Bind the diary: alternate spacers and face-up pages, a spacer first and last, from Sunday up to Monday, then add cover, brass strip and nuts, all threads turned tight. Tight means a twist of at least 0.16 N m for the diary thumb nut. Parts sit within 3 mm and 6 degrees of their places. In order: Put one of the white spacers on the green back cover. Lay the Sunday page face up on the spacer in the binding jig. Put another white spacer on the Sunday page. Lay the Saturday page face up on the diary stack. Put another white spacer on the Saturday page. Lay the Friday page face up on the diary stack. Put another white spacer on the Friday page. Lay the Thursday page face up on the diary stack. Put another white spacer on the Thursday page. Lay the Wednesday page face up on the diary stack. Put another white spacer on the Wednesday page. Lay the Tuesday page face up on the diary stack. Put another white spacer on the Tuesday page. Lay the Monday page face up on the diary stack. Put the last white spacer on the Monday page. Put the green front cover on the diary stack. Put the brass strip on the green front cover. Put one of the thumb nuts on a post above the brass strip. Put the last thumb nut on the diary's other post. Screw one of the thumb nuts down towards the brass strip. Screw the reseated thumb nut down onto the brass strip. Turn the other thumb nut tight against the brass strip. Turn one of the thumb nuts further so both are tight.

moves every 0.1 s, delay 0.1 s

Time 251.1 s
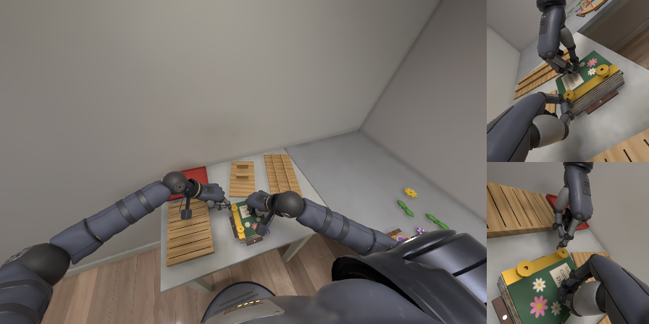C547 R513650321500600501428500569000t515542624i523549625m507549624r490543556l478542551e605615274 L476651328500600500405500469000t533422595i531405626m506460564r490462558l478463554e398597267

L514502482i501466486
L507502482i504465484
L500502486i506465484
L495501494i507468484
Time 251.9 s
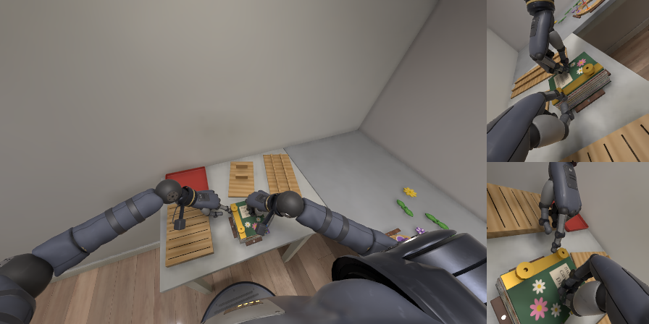C547 R512650321499600501428499569000t515543624i523549625m507549624r490543556l478542551e604615273 L471652322499600499405499469000t533422595i532382617m506460564r490462558l478463554e392596262

L513497519i501484489
L521498513i499484490
L526498506i496481489
L527500499i495478489
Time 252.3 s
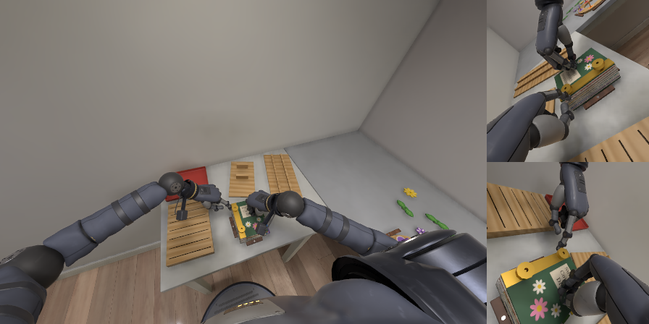C547 R513650322500600501428499569000t515543624i523549625m507549624r490543556l478542551e605615274 L473652328500600499405500470000t533422595i537391621m506460564r490462558l478463554e397596266

L526501492i495473487
L521502486i496471487
R504506500 L515503483i499467485
L509503483i501466484
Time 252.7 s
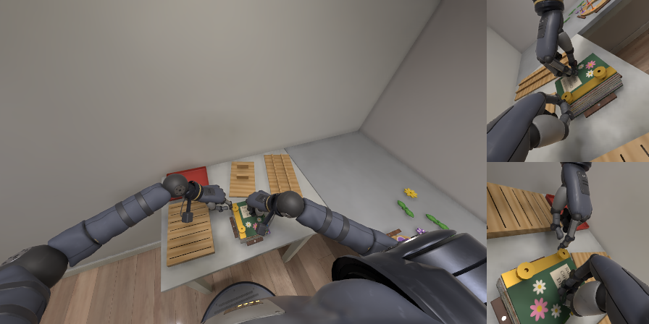C547 R513650321500600501428500569000t514542624i523549625m507548624r490543556l478542551e605615273 L477651325501600501405501468000t533422595i523403625m506460564r490462558l478463554e397597265

L501503486i506466484
L496502493i510468484
L495501504i511471483
R502507499 L496499510i510477484
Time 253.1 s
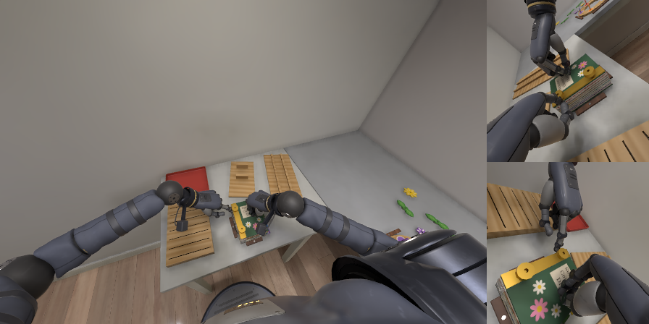C547 R513650321500600501428499569000t515542624i523549625m507548624r490543556l478542551e604615273 L473652320501600500406501467000t533422595i521385620m506460564r490462558l478463554e393597261

L500498508i508480485
L503497505i507483487
R502507499 Li505485488
L505497502
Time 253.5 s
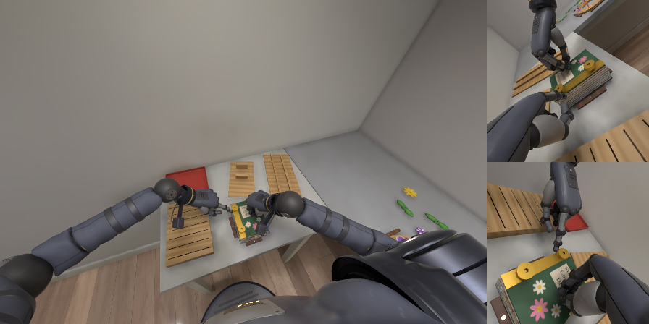C547 R512650321499600501428499569000t515542624i523549625m507548624r490543556l478542551e604615273 L470652322499600499405499468000t533422595i531379616m506460564r490462558l478463554e392596261

Li503488490
L505498501i502490492
L503498500i501491493
L501497500i501492493
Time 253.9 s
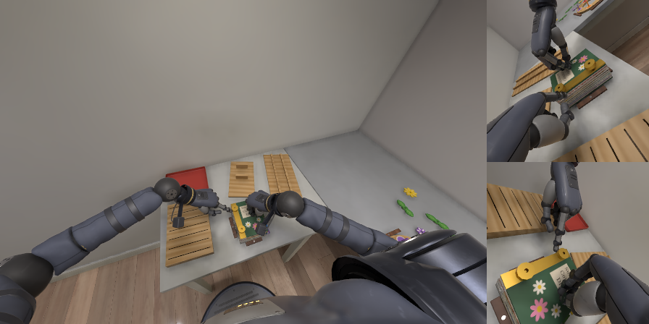C547 R512650321499600501428499569000t515542624i523549625m507548624r490543556l478542551e604615273 L470652322499600499405499468000t533422595i532379617m506460564r490462558l478463554e392596261

L499497500i501493494
L497497500i501494495
L496498499i500495495
L496498498i500495495
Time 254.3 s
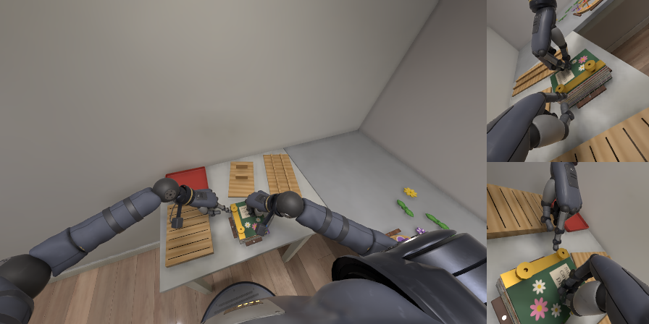C547 R512650321499600501428499569000t515543624i523550625m507549624r490543556l478542551e603615273 L469652322499600500405499468000t533422595i531380617m506460564r490462558l478463554e391596261

L495498498i500496495
L495499499i499502499
Li498509504
L499500500i498512506
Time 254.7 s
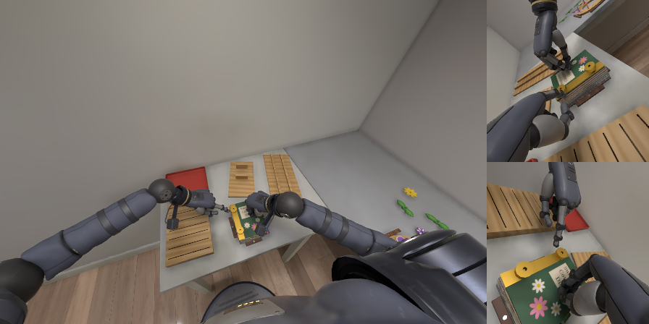C547 R512651321499600501428499569000t516543624i523550625m507549624r490543556l478542551e603615273 L467651321500600500405500468000t533422595i531378615m506460564r490462558l478463554e389595259

Li499509505
hold
L502501501
L505501502
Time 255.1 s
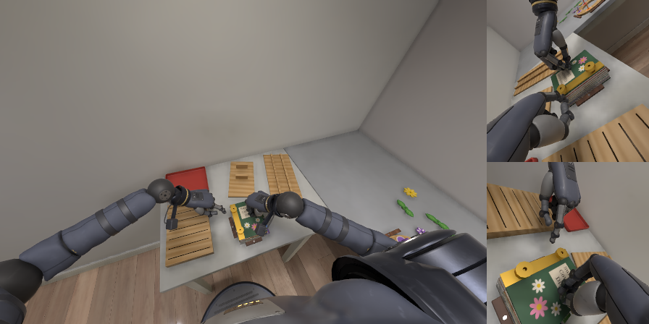C547 R512651321499600501428499569000t516543624i523550625m507549624r490543556l478542551e603615273 L467651321500600500405500468000t533422595i529389621m506460564r490462558l478463554e389595259

L507501503
L508501503
L507501502e502498506
L504500502e501498504
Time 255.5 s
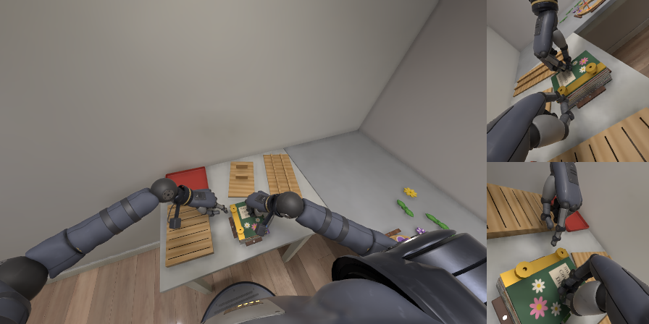C547 R512651321499600501428499569000t516543624i523550625m507549624r490543556l478542551e603615273 L469651322500600500405500468000t533422595i529390621m506460564r490462558l478463554e391596260

hold
hold
hold
L503501501
L506501503
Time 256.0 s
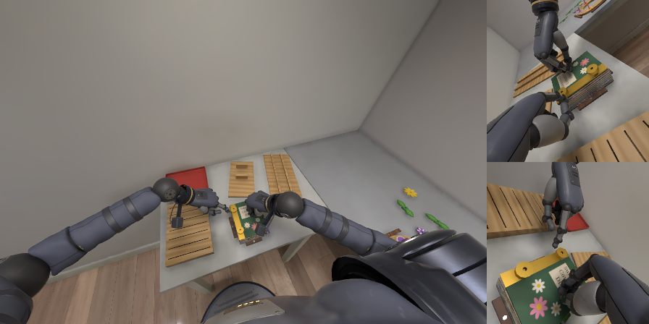C547 R512650321499600501428499569000t516543624i523550625m507549624r490543556l478542551e603615273 L470651322500600500405500468000t533422595i529390621m506460564r490462558l478463554e391595261

L506501509
L505500515
L509500516
L514500513i499496499
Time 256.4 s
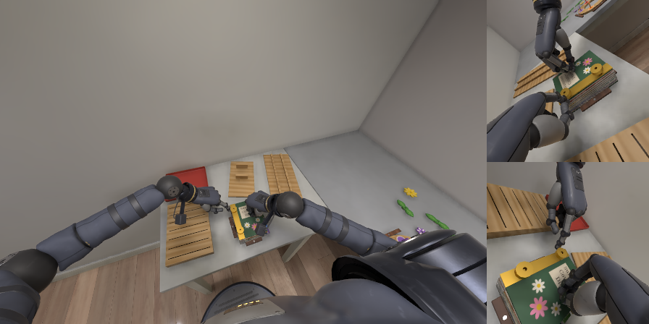C547 R512650321499600501428499569000t516543624i523550625m507549624r490543556l478542551e603615273 L472651325500600500405500468000t533422595i529394623m506460564r490462558l478463554e394596264

L519500505
L520501498i499487496
L518502491i500480494
L515503485i502474493
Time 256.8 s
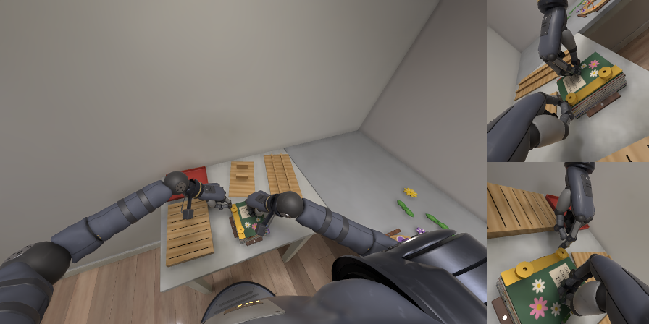C547 R512651321500600501428499569000t515543624i523550625m507549624r490543556l478542551e604615273 L477651328500600500405500468000t533422595i526410626m506460564r490462558l478463554e398596268

L510503481i504470492
L505503479i509470491
R503505500 L500502482i513471490
L496501489i514473489
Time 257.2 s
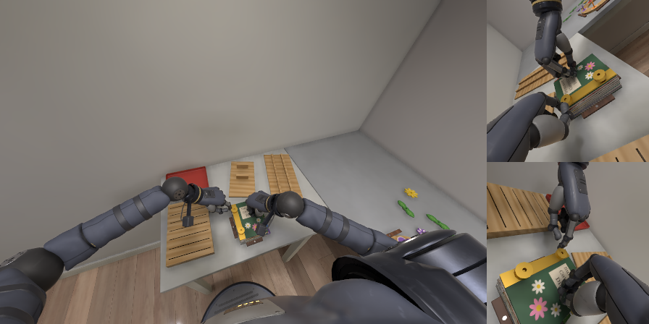C547 R513650321500600500428500569000t515543624i523550625m507548624r490543556l478542551e604615273 L477651322500600500406501466000t533422595i519404626m506460564r490462558l478463554e395597263

L493500503i509476489
L492498512i508482490
L496498517
L503497519i503488493
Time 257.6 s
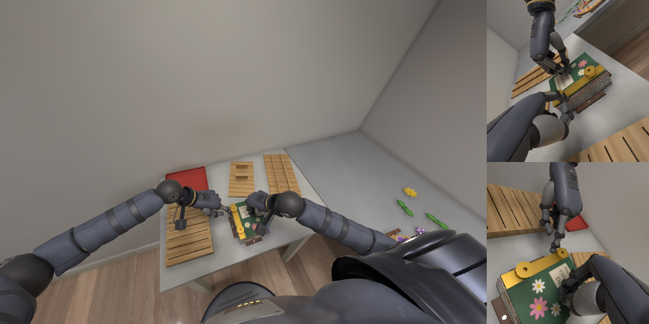C547 R512650321499600501428499569000t515543624i523550625m507548624r490543556l478542551e603615273 L472652321499600499405499468000t533422595i534386619m506460564r490462558l478463554e392596262

L510497518i499488494
L516497516i494487494
L523499508i493485494
L527500499i495482492e509501509
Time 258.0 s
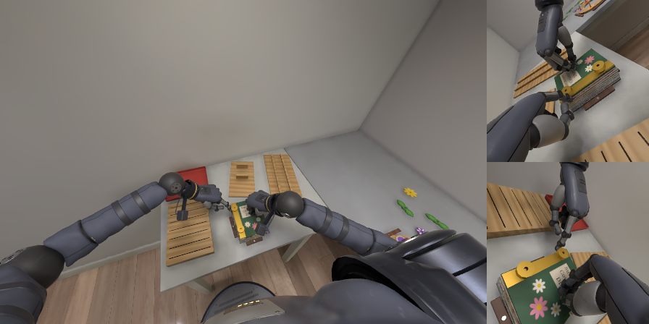C547 R513650321500600501428499569000t515543624i523550625m507548624r490543556l478542551e604615273 L473651328500600500405500469000t533422595i536394622m506460564r490462558l478463554e397596266

L524500491i496477491
L520501485i498472489
L515502482i500469488
L509502481i502467487
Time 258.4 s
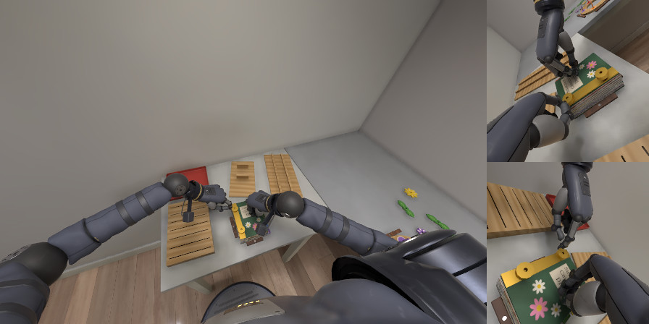C547 R513650321500600501428500569000t515543624i523549625m507548624r490543556l478542551e605615273 L477650326500600501406501467000t533422595i523406626m506460564r490462558l478463554e397596266

L502502484i506466486
L497501491i509467485
L494500503i510470485
L493499511i507475485
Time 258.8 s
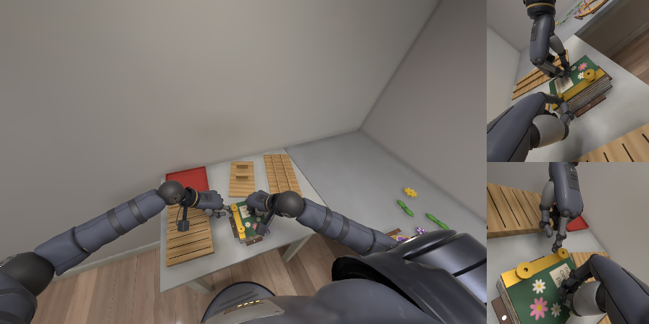C547 R512650321500600501428499569000t515543624i523549625m507548624r490543556l478542551e604615274 L474651320501600500406500467000t533422595i523390621m506460564r490462558l478463554e393596262

L497498510i508479486
L501497506i505481486
Li502485489
L505497503i501487490
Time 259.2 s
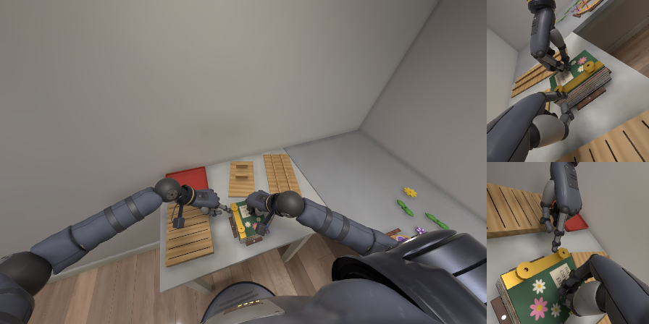C547 R512650321499600501428499569000t515543624i523549625m507548624r490543556l478542551e604615273 L471652322499600499405499469000t533422595i533380617m506460564r490462558l478463554e392595262

Li500488491
L503497502i499489492
L501497501i499490492
L500497501i498491493
L498497501i497492493
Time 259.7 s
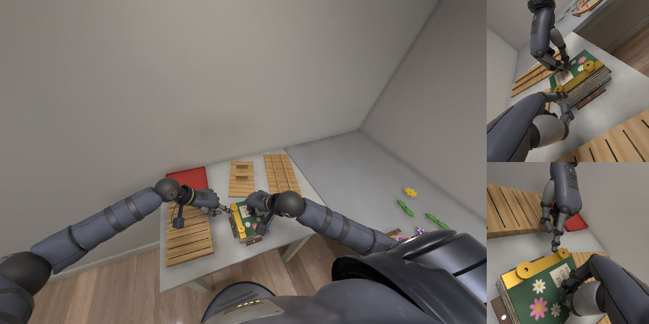C547 R512650321499600501428499569000t515543624i523549625m507548624r490543556l478542551e603615273 L470652322499600499405499469000t533422595i533379617m506460564r490462558l478463554e392595262

L496497500i497493494
L496497499i497494494
L497497499i498495495
L497498499i499498496
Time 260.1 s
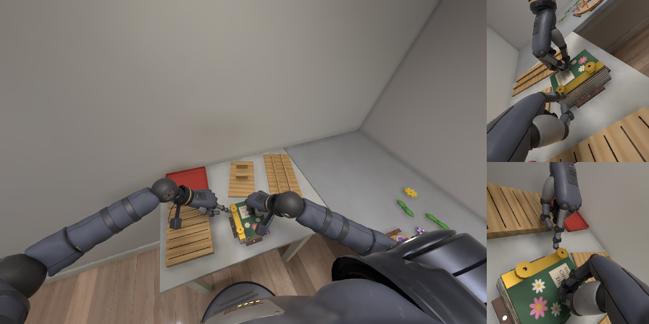C547 R512650321499600501428499569000t516543624i523550625m507548624r490543556l478542551e604615273 L469651321499600500405499468000t533422595i530377616m506460564r490462558l478463554e390594261

L497500499i500501498
L498500500i501508505
Li500511507
Li500510507
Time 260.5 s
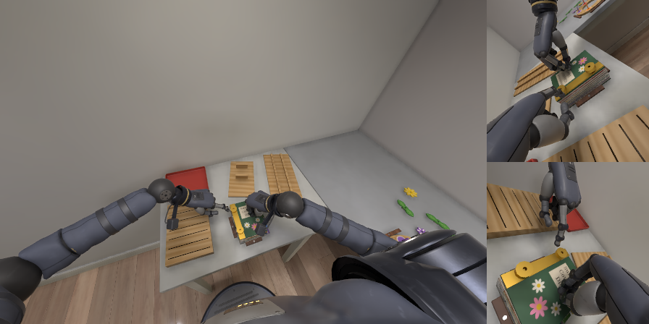C547 R512650321499600501428499569000t516543624i523550625m507548624r490543556l478542551e603615273 L467650321500600500405500468000t533422595i529378613m506460564r490462558l478463554e389594260

L501501499i500504503
L503501492i500504503
L507500484
L510500478i500503501
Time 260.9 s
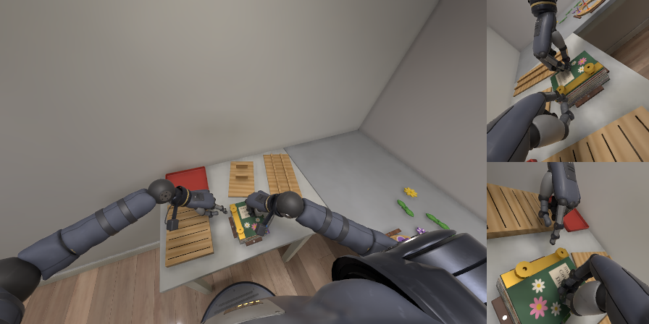C547 R512650321499600501428499569000t516543624i523550625m507548624r490543556l478542551e603615273 L468650319500600500405500468000t533422595i529387620m506460564r490462558l478463554e389594259

L511500474
L512500472
L512500472
L513500477
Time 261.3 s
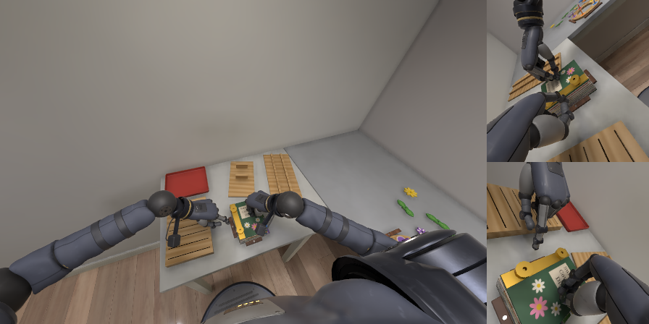C547 R512650321499600501428499569000t516543624i523550625m507548624r490543556l478542551e603615273 L472650309500600500405500468000t533422595i529390621m506460564r490462558l478463554e387596254

L513501484
L512500493
L509500501
L506501510
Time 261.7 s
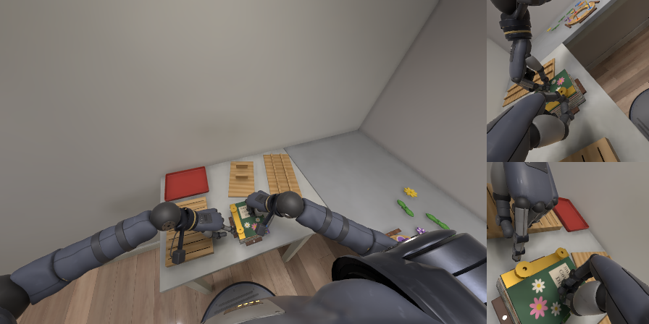C547 R512650321499600501428499569000t516543624i523550625m507548624r490543556l478542551e603615273 L477650301500600500405500468000t533422595i529390621m506460564r490462558l478463554e388598253

L505501516
L509500516
L515499512
L518500505i499493498
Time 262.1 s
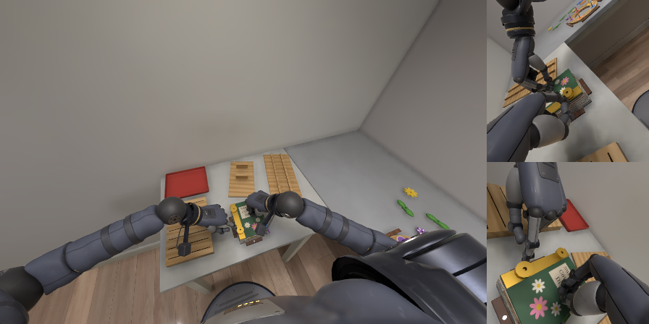C547 R512650321499600501428499569000t516543624i523550625m507548624r490543556l478542551e604615273 L480651306500600500405500468000t533422595i529397623m506460564r490462558l478463554e391599257

L519501499i499489498
L517502492i499486497e507504504
L514503485i501479495
L508503481i504474494
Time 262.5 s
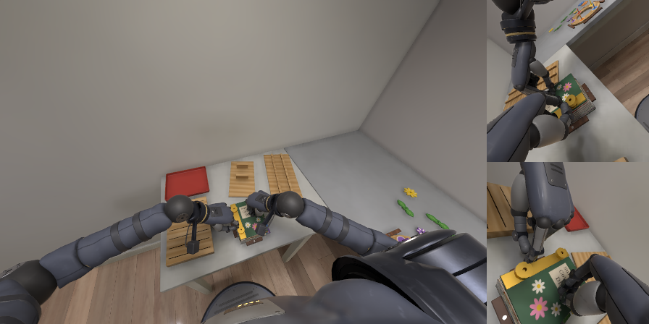C547 R513650321500600501428499569000t515543624i523550625m507548624r490543556l478542551e604615273 L485650306501600500405501468000t533422595i524413626m506460564r490462558l478463554e394600259

L503503478i506472493
L498503481i509472492
L494502487i512473490
L492500500i512475490
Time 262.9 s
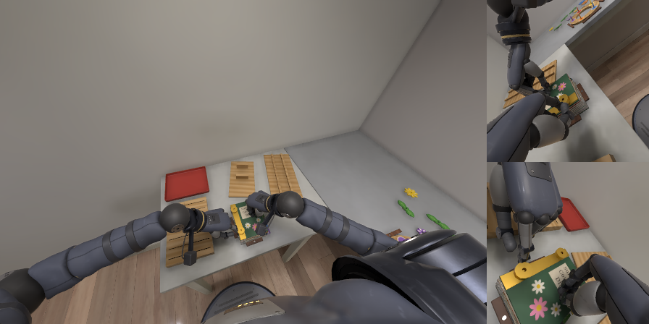C547 R513650321500600500428500569000t515543624i523550625m507548624r490543556l478542551e604615273 L483651300500600500406500466000t533422595i519402625m506460564r490462558l478463554e391600254

L492498511i509481490
L496498517i508483490
L501499519i505486491
L508500517i500490494
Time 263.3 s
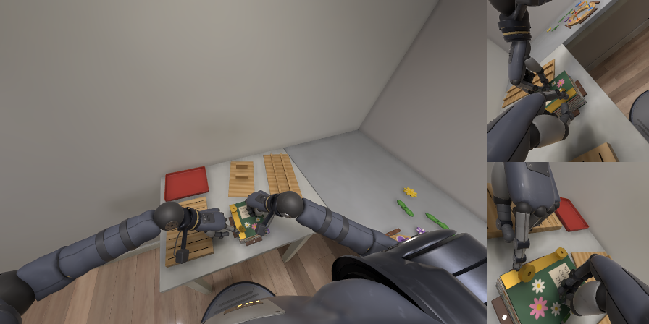C547 R512650321499600501428499569000t516543624i523550625m507548624r490543556l478542551e603615273 L479651303500600500405500468000t533422595i536382617m506460564r490462558l478463554e389598255

L515500515i495490495
L519501509i490495498
L518501498i493508505
L513500489i495511507
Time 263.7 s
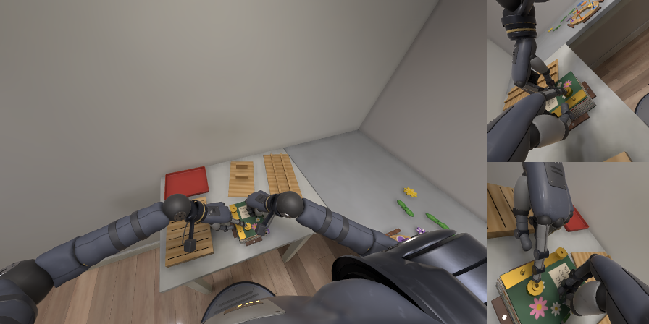C547 R512650321499600501428499569000t516543624i523550625m507548624r490543556l478542551e603615273 L483651307500600500405500469000t533422595i535374613m506460564r490462558l478463554e393599259

L507501484i497510506
L499502483i499509504
L492502484i499509504
L486503489i500509504
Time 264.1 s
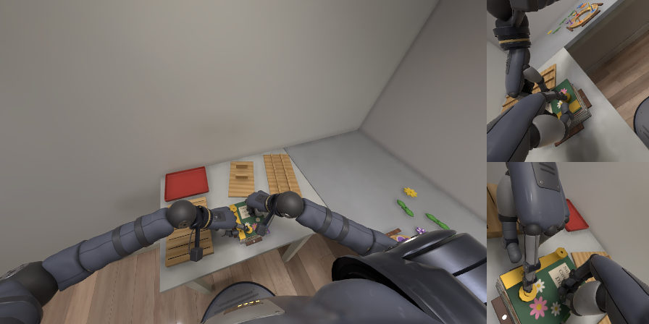C547 R512650321499600501428499569000t516543624i523550625m507548624r490543556l478542551e603615273 L487650302501600500405501468000t533422595i529383618m506460564r490462558l478463554e394601258

L482503496i500509504
L482502504i500510504
L486499510i500501500
L492500509i500498499
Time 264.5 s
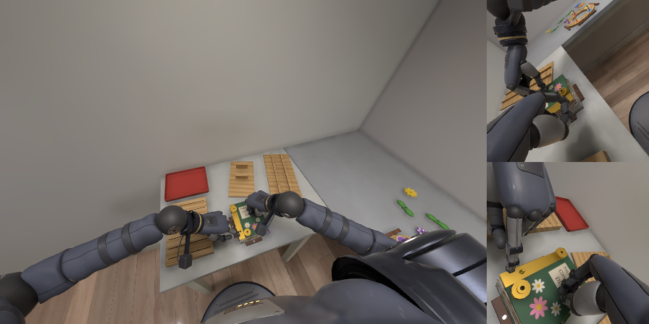C547 R512650321499600501428499569000t516543624i523550625m507548624r490543556l478542551e603615273 L481651300500600500405500468000t533422595i529393623m506460564r490462558l478463554e389599254

Li500496499
hold
hold
hold
R502501500e498498496 L500496500e499494501
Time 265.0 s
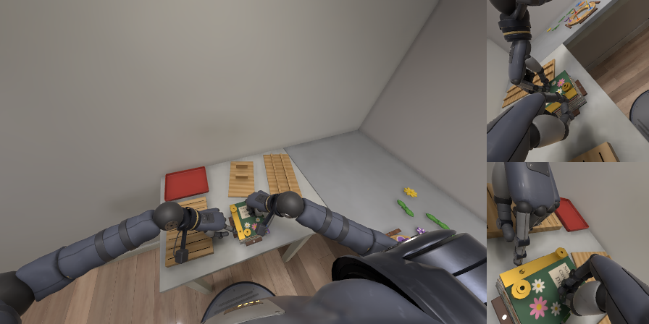C547 R512650321499600501428499569000t516543624i523550625m507548624r490543556l478542551e603615273 L479650302500600500405500468000t533422595i529390622m506460564r490462558l478463554e388598254

R502493500e498490496 L500489500e499486501
R501483500e499482499 L500481501e500480501
R500475500e500479502 L500475500e500478501
R499474499e499479502 L500474499e499478501
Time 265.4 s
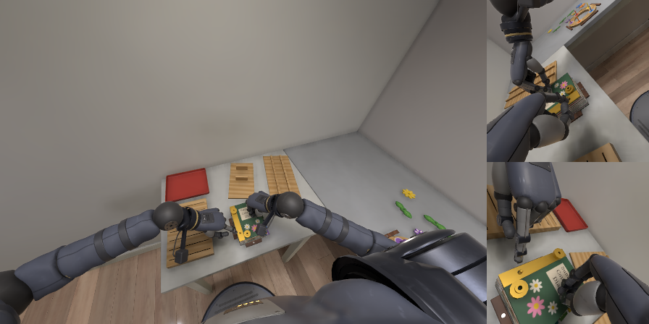C547 R512651321500600500428500569000t516543624i523550625m507548624r490543556l478542551e603615271 L478650301500600500405500468000t533422595i529390622m506460564r490462558l478463554e388597254

R499477500e499479501 L500477499e500479500
R500479500e500479500 L500479500e500479500
R500481500e500479500 L500481500e501480500
R500480500e500479500 L500481500e500480500
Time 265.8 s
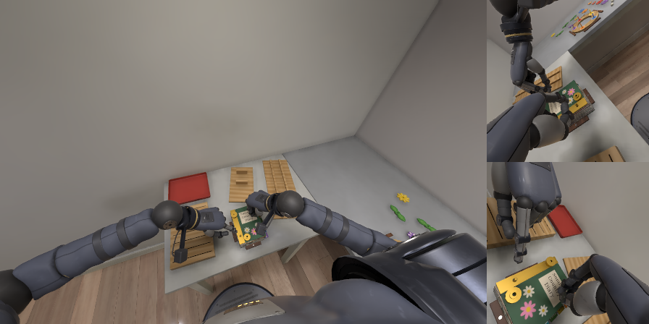C547 R512650321500600500428500569000t516543624i523550625m507548624r490543556l478542551e603615272 L478649301500600500405500468000t533422595i529390622m506460564r490462558l478463554e388597254

R500480500t500503498i500497499m499499500r500501498l500501499e500479500 L500480500e500480500
R500481500t500500499i500499500m499501501r500500501l501500500e500480499 L500482500e501480500
R500487500r500499503l501499502e500481497 L500487500e501483499
Rr500499504l501498503
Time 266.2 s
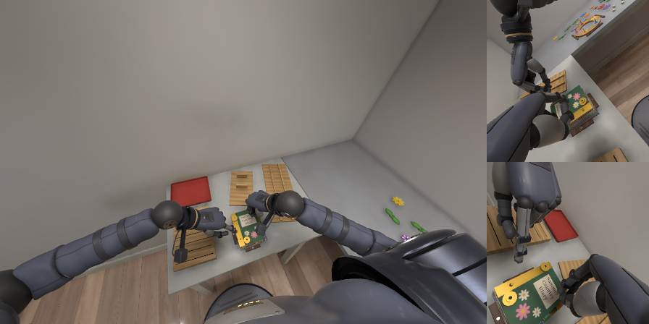C547 R512650321500600500428500569000t516542623i524550625m506549625r490543555l478543550e603615272 L478649302500600500405500468000t533422595i529390622m506460564r490462558l478463554e388597254

Rr500499503l500498503
Rl500499502
Rr500500501
Rr500500501
